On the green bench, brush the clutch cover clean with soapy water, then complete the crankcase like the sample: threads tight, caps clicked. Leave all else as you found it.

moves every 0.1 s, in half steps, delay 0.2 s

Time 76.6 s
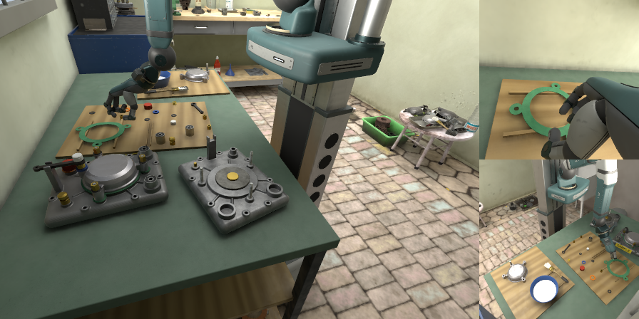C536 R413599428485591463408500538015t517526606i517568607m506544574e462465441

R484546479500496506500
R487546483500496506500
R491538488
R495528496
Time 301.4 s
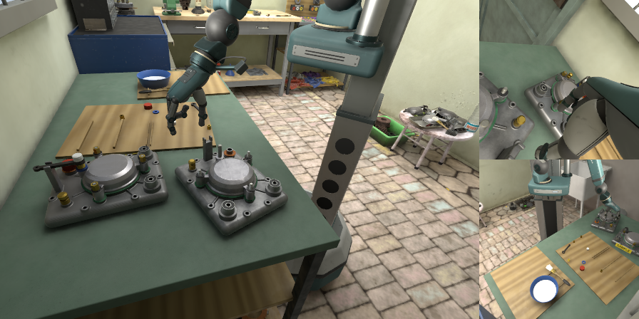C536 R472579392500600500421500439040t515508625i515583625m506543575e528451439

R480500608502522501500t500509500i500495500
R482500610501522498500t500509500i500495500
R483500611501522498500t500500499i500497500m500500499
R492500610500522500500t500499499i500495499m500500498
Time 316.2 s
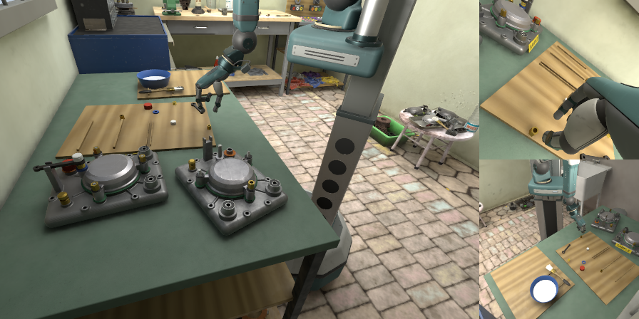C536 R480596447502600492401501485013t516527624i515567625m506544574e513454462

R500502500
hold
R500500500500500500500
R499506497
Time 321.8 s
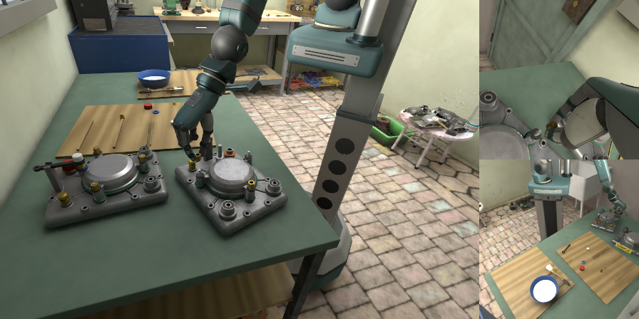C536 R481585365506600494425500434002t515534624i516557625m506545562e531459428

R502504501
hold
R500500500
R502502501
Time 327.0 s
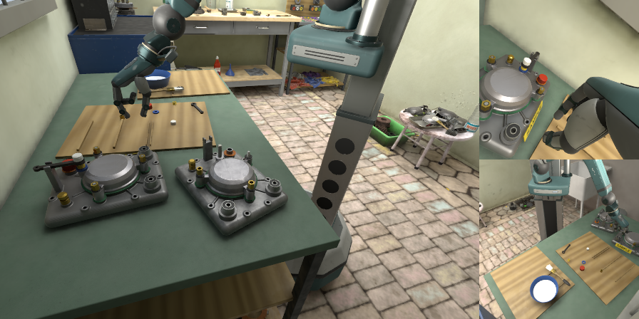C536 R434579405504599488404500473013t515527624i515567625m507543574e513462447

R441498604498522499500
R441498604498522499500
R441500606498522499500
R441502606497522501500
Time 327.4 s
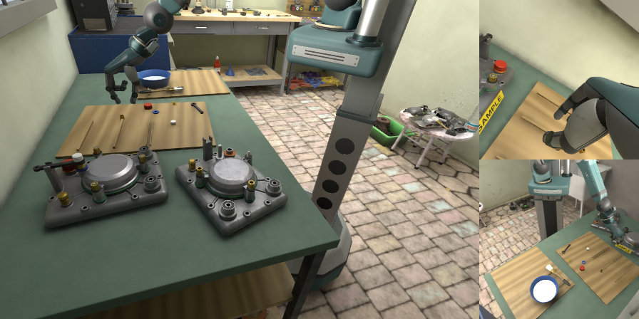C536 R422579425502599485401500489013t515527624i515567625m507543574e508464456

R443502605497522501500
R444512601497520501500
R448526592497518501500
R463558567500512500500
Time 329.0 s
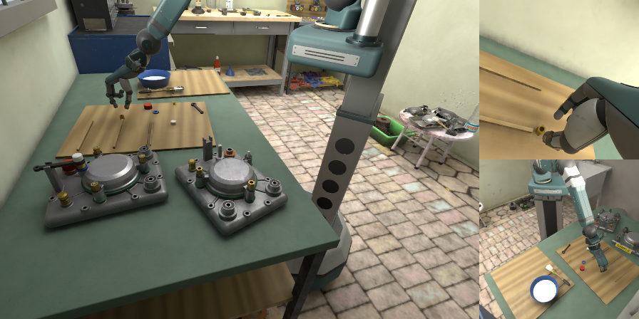C536 R403601457498599483401500513013t515527624i515567625m507543574e495487472

R499526497
R500514500
hold
hold
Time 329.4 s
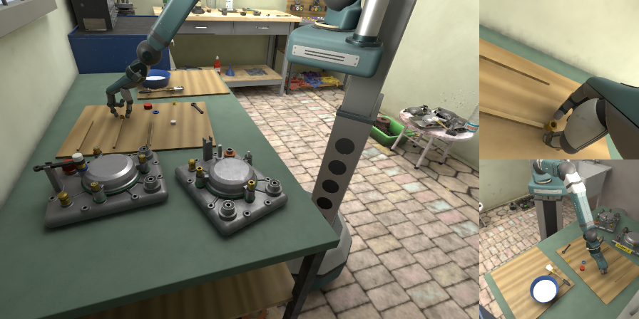C536 R402608455498599483401500512013t515527624i515567625m507543574e494494471

hold
Rt500505500i500496500
hold
Ri500496500
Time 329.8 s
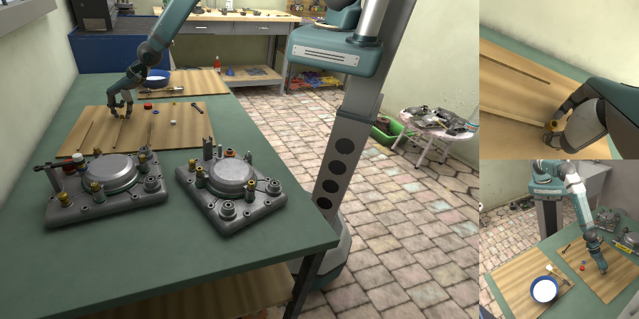C536 R402608455498599483401500512013t515527624i515567625m507543574e494494471

Rt500504500i500496500
Rt500504500i500496500
Rt500504500i500495500
Rt500504500i501495500
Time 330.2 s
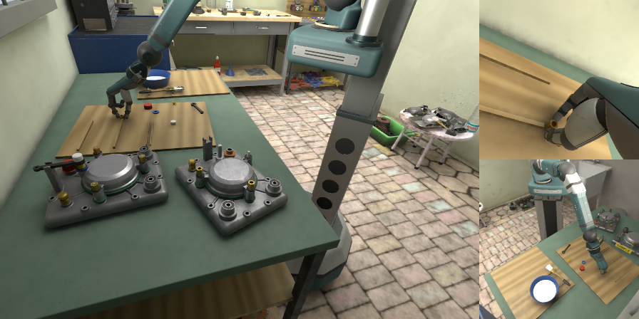C536 R402608455498599483401500512004t515533624i515562625m507543574e494494471

Rt501503499i501497499
Rt501507497i501494497m500500498
Rt501510496i501491496m500500497
R500492500m500500497
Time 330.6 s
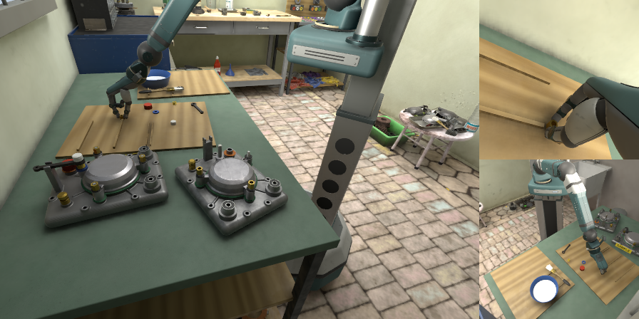C536 R402608455498599483401500512002t515534625i516559626m507543574e494494471

R500480500m500500497
R500470500m500500497
R500468500m500500497
R500476500
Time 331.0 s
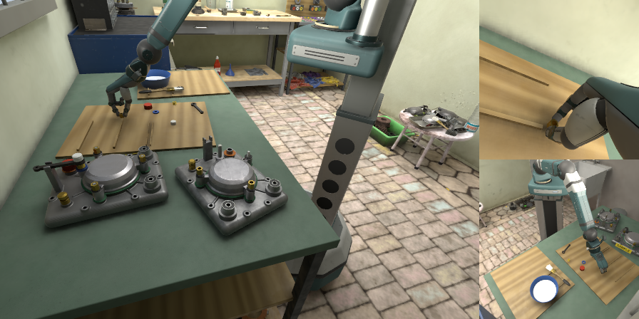C536 R402606455498599483401500512001t515536624i516559625m507544570e494493471

R500486500m500500497
hold
hold
Rm500500497
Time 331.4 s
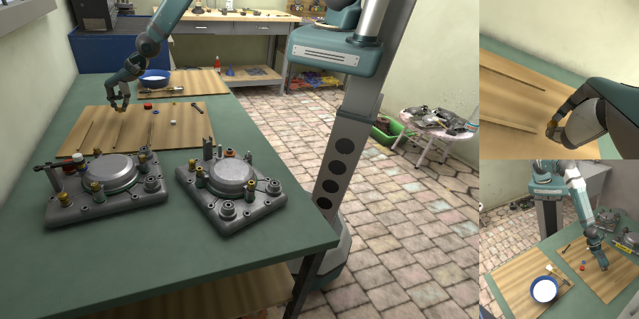C536 R402602455498599483401500512001t515536624i516559625m507544567e495489471

R500492500t502511497i502489497
R500476500
R500446500i502489496m500501498
R500416500
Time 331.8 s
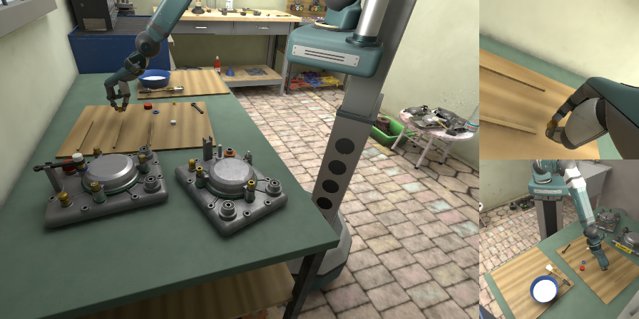C536 R402601455498599483401500512001t515536624i516559625m507544564e495488471

R510404491500498500500
R528410474500494500500
R549436452500490500500
R567468433500488500500
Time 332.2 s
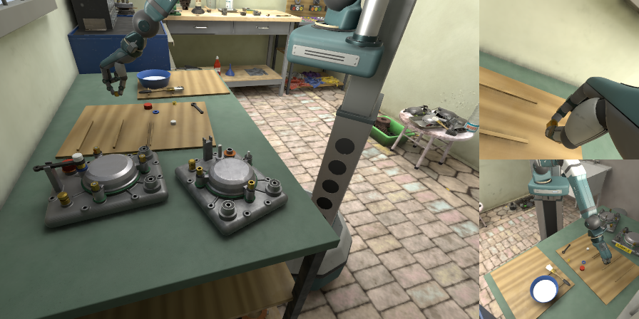C536 R404584454498599483401500511001t515536624i516559625m507545562e499477471

R578492420501484498500
R581500417501484498500
R581500417501482498500
R581500417500482500500
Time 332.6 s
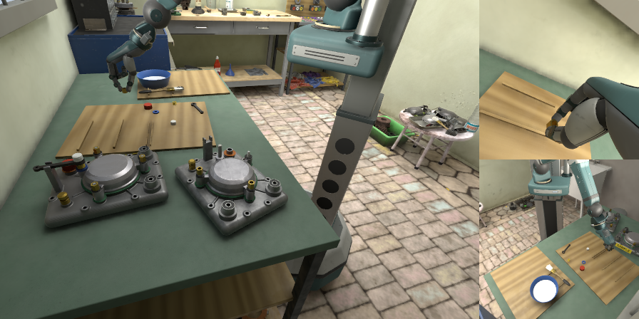C536 R417578441499599483400500502001t515536624i516559625m507545562e506464466

R581500417500482500500
R581500417499482497500
R582500415499480497500
R583500417500480500500
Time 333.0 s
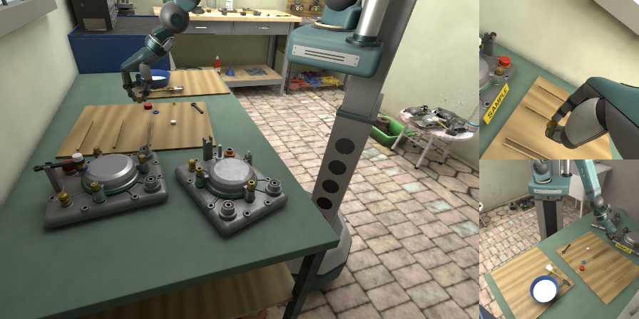C536 R434578424501599483401500489001t515536624i516559625m507545562e512458458

R586500420500480500500
R593500429501480498500
R601500439500480500500
R607500451498482499500
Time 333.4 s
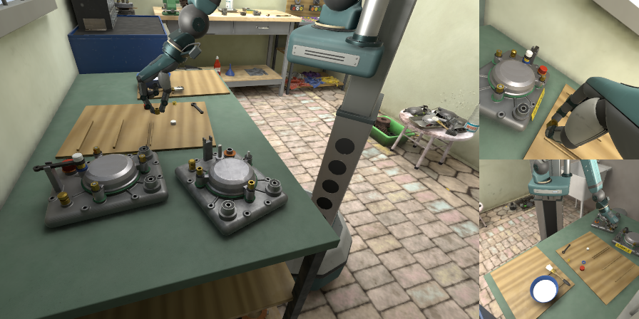C536 R451578408504599484403500475001t515536624i516559625m507545562e518454450

R610500459498482499500
R612500462501480498500
R611500463501480498500t503512496
R613500464501478498500
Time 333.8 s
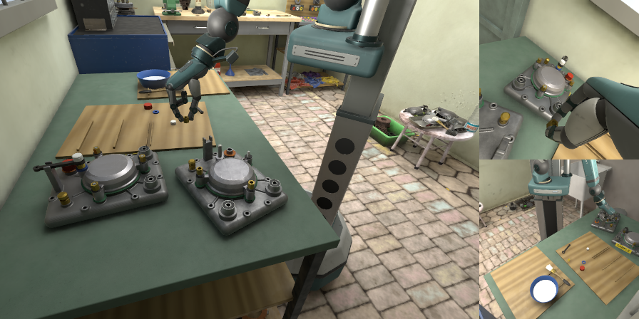C536 R473578399506599484407499462001t515536624i516559625m507545562e526449445

R613500464500478500500
R611500463500476500500
R601512466501478498500
R587530470501482498500
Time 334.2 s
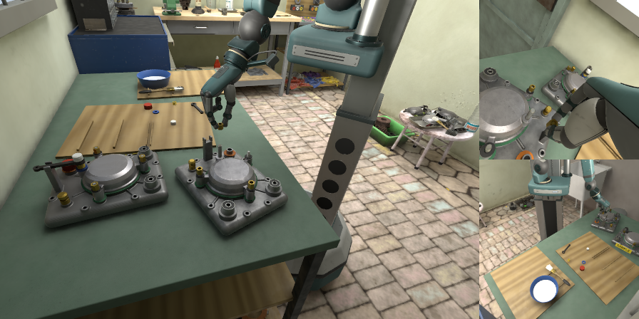C536 R495578392508599486415500448001t516536624i516559625m507545562e535445440

R563542478498486499500
R534544487
R513532494
R503516497
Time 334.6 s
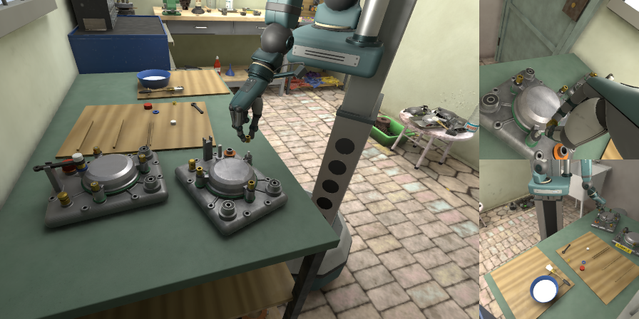C536 R510585387510599487422500438001t516536624i516559625m507545562e539447433

hold
hold
hold
R499506502
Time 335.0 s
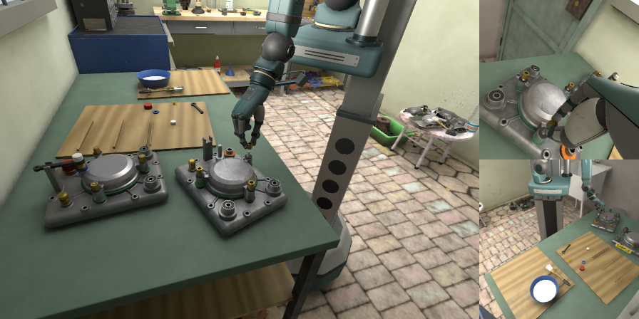C536 R511588387511599486422500438001t516536624i516559625m507545562e538451430

R499514504
R499516502
R500512500
R500508500
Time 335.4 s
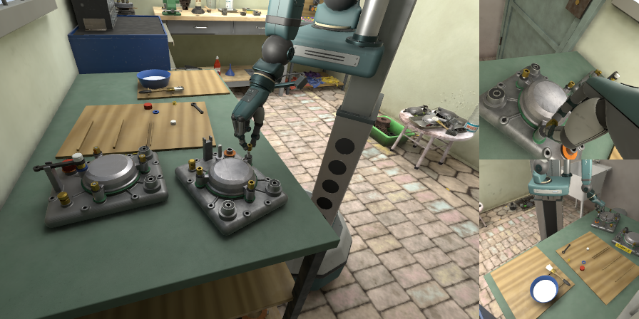C536 R511590387510599487422500438001t516536624i516559625m507545562e537452429

R501508503
hold
hold
R500500500
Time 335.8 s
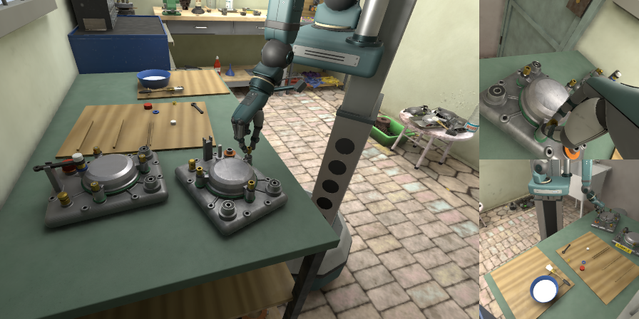C536 R511592387510599487422500438001t516536624i516559625m507545562e536454428

hold
hold
R500502500
R500506500t501511496
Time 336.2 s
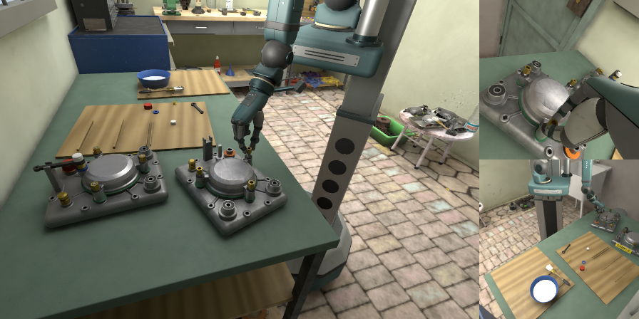C536 R511592387510599487422500438001t516536624i516559625m507545562e536454428

R500508500
R499508502
hold
R501502503
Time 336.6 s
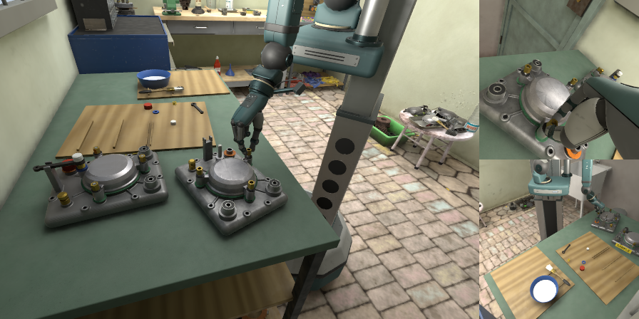C536 R511593387510599487422500438001t516536624i516559625m507545562e536455427

hold
hold
Rt500505498i500494498
Rt500499500i500499500
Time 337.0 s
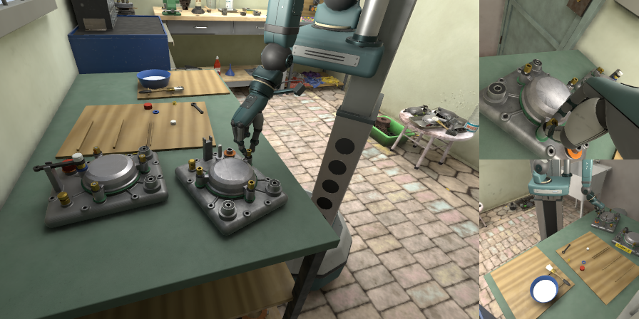C536 R511593387510599486422500438001t516536624i516559625m507545562e535455427

Rt500498500i500502500
Rt500496500i500504500
Rt500496500i500504500
hold
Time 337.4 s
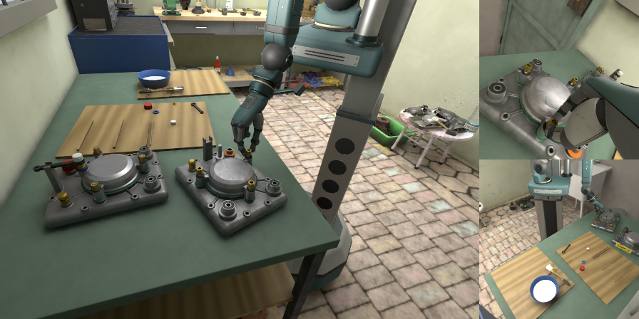C536 R511593387510599487422500438004t516535624i516561625m507545562e535455427

Rt500496500m500499503
Ri500501500m500499506
R500494500t499497501m499500507
R500482500i499501500m499500506
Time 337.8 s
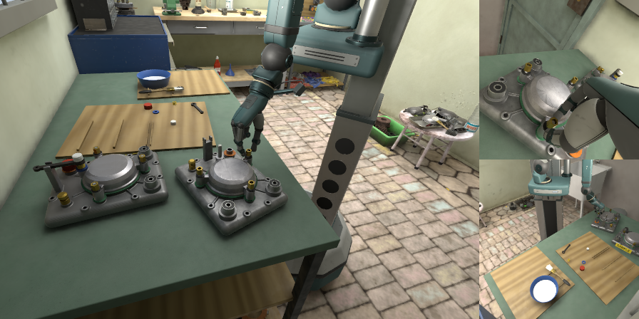C536 R511594387510599487422500438009t516530624i516565625m507544564e535455427

R497468501m500501504
R494456504500502500500m500500502
R493454508m500500502
R494462511500502500500m500500502
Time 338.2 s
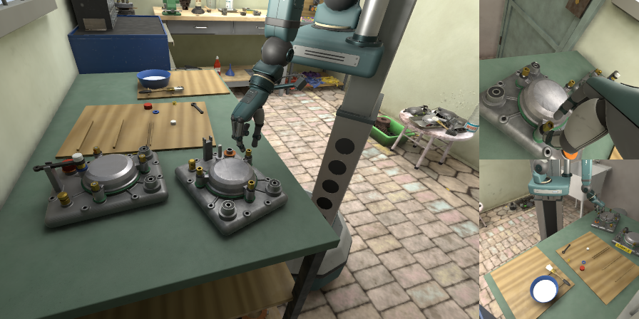C536 R511589387510599487422500438012t515528624i515566625m506544571e537453429

R495476509m500500502
Rm500500502
R500498500501500498500
R500500500
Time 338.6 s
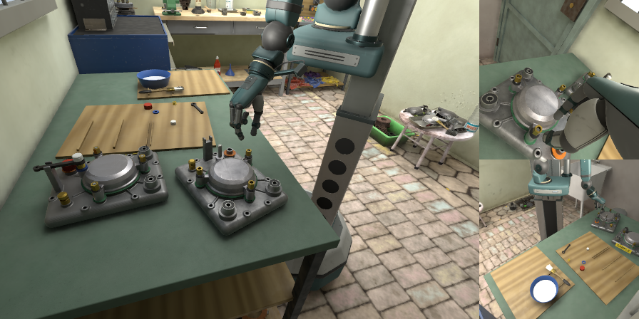C536 R510582389510599487421500439012t515528625i515566625m506544573e540446434

hold
R500498500500500500500
R497494503t500492500i500508500
R490482505500502500500
R467480514501506503500
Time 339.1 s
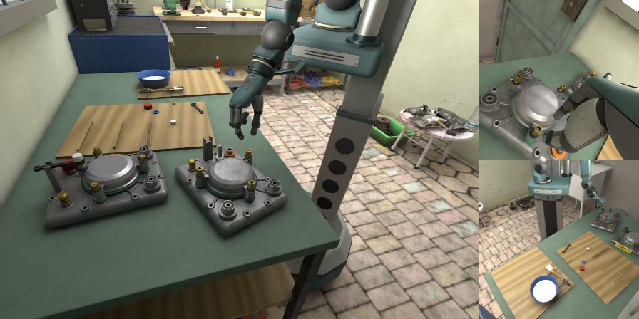C536 R510582389511599487421500439012t515528625i515566625m506544574e540446434

R437486528503510503500
R412496538505514504500
R402500543505516504500
R398500546505516504500
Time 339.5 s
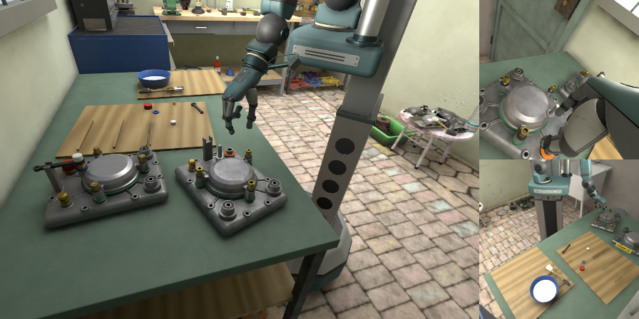C536 R503579392509599488418500442024t515520625i515574625m506544574e539444438

R400498549505514504500
R400500553507514505500
R402500560506514506500
R408500567505514504500
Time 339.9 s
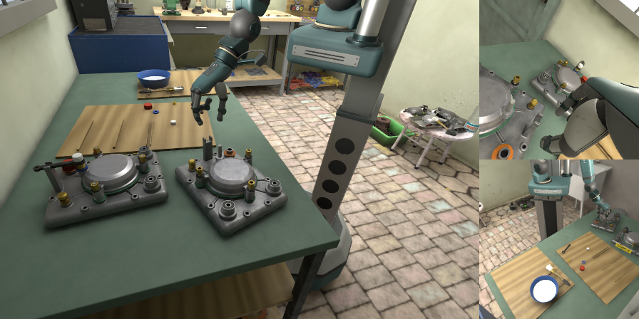C536 R483579400505599490412500452024t515520625i515574625m506544574e531446444

R416500574505514504500
R418498579505514504500
R418498581505514504500
R418498581506514502500
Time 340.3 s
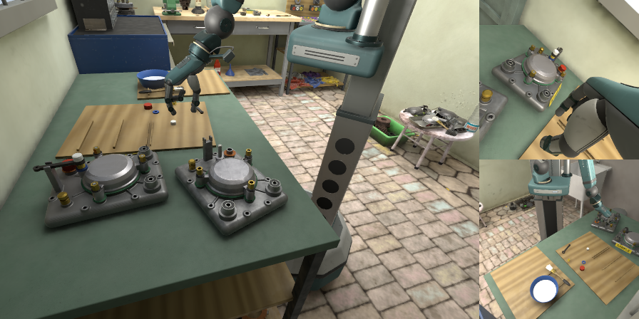C536 R464579413502600494408499461024t515520625i515574625m506544574e523449450

R420500582506512502500
R425500584508512503500
R432500588506512502500
R436498594506512502500
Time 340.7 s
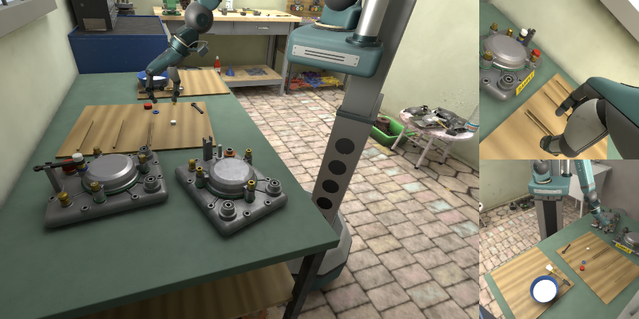C536 R448579429500600498405499470024t515520625i515574625m506544574e517451458

R443498599506512502500
R449500601506514502500
R450498603506514502500
R453500602506512502500
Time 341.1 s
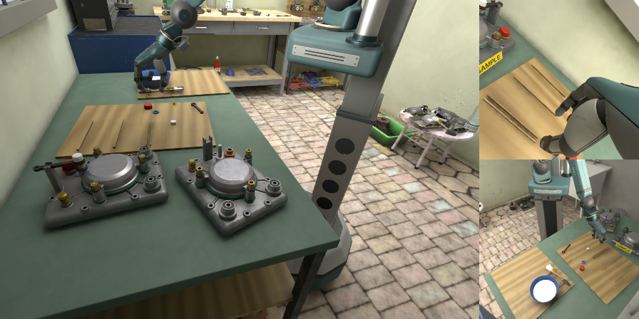C536 R435579448499600502402500478024t515520625i515574625m506544574e512454466

R451500601506512502500
R455512596506510500500
R458534587506508500500
R470560566504506501500
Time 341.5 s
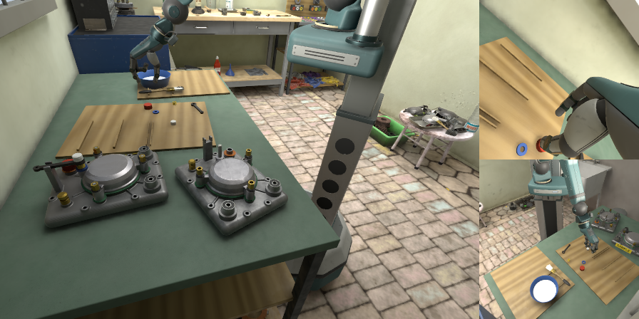C536 R425579468499600505401499487024t515520625i515574625m506544574e509458476

R483580536502504501500
R495580515
R501562504
R501536503
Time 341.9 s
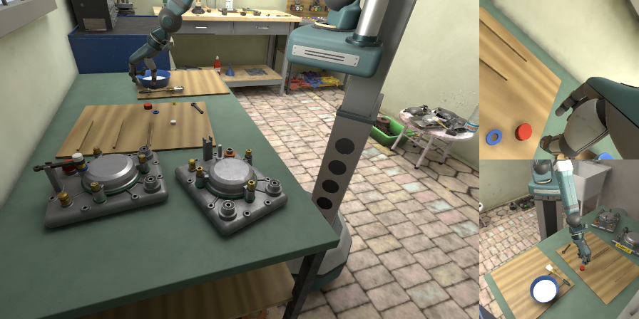C536 R418590481500600508400500492024t515520625i515574625m506544574e502468482

hold
R500504500
hold
hold
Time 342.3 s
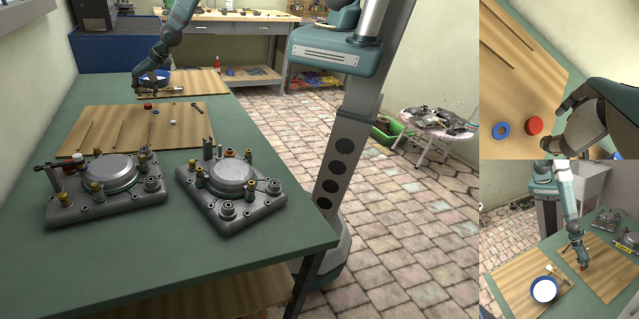C536 R418599482499600508400500492024t515520625i515574625m506544574e499475482

R500510494
R502522488500498500500
R504534484
R503536486500498500500
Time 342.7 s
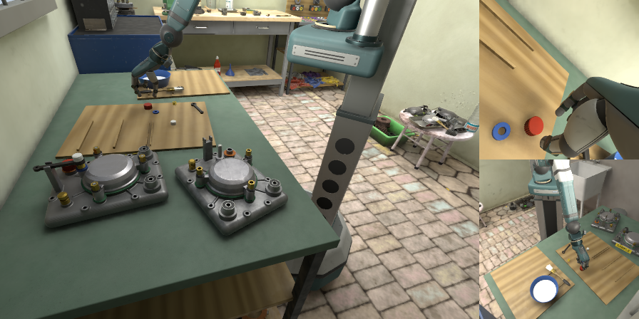C536 R418599482499600508400500492024t515520625i515574625m506544574e499476482

R501530492
R499524497
R500512500
hold
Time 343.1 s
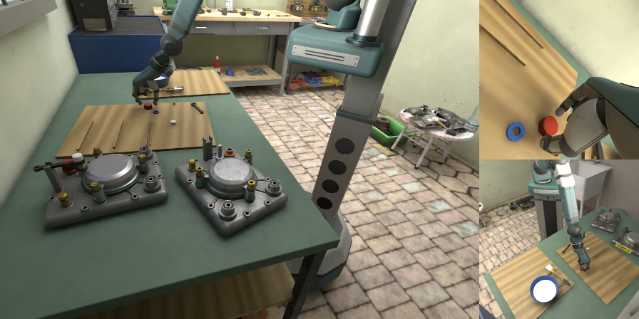C536 R418606479499600508400500491024t515520625i515574625m506544574e497481481

hold
R500500500
Rt500506500i500495500
hold
Rt500506500i500495500
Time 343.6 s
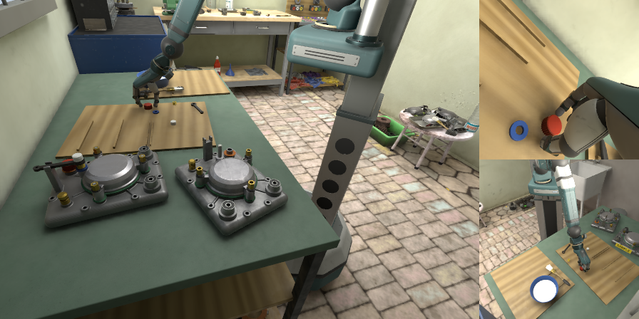C536 R418608479499600508400500491024t515520625i515574625m506544574e496482480

Rt500505500i500495500
Rt500505500i500495500
Rt500501500i500499500
Rt500506498i501494498m500500499
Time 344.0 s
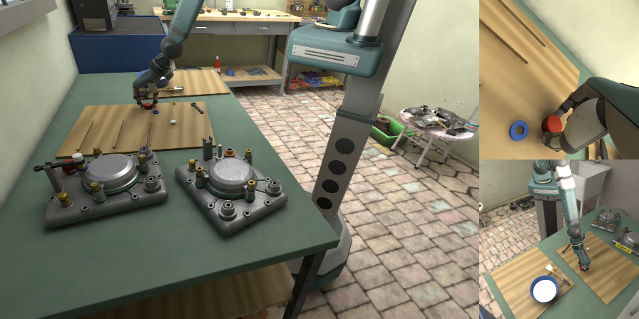C536 R418608479499600508400500491015t515526625i515569625m506544574e496482480

Rt501512497i502488497m500500497
R500498500t501516495i502485495
R500486500i502486496m500500497
R500474500i502485496m500500497
